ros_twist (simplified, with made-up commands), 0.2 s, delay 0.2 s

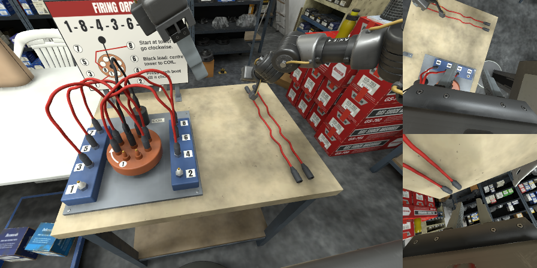R 772 -334 102, 76 -5 -64, 16 98 11, 30. L 432 -59 364, 3 -41 -91, -100 -5 0, 56. Base. Head -10 48. Camera 128 -13 513, 66 -12 -74, -18 -98 0

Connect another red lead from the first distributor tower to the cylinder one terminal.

right_twist: {linear: {x: 0.066, y: -0.035, z: -0.069}, angular: {x: -0.14, y: -0.06, z: 0.14}}
right_gripper: {position: 0.030}
left_twist: {linear: {x: 0.000, y: 0.000, z: 0.000}, angular: {x: 0.00, y: 0.00, z: 0.00}}
left_gripper: {position: 0.056}
cmd_vel: {linear: {x: 0.000, y: 0.000}, angular: {z: 0.00}}
head: {pan: 0.00, tilt: 0.00}
